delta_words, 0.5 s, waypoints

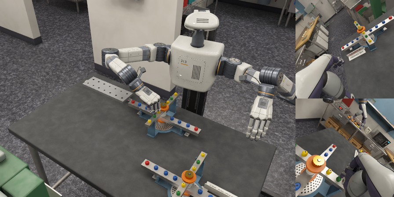R 46 827 967, 15 99 -8, 86 -17 -48, 0, tips 21 44 81, 17 49 125, 6 44 74, -10 40 66, -22 39 60. L 441 759 796, 0 100 0, 41 0 91, 96, tips 15 12 123, 21 -106 124, 4 -106 125, -13 -107 122, -28 -104 102. Base. Camera 971, 1 61 79, 100 -2 0

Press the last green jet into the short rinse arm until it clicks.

R left 4 down 36 near 2 tipaway 0t500500500i500499500m500500500r500500500l500500500 L away 1 B500500500
